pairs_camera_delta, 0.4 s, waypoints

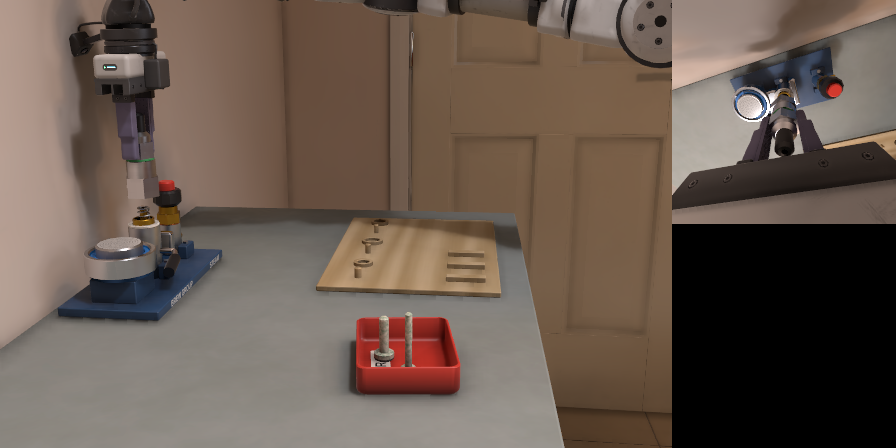R -258 -100 1047, 2 97 25, 22 -25 94, 34. Base. Camera 360, -2 -97 -26

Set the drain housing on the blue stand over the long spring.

position x=+1 y=+25 z=+8 grip=-10
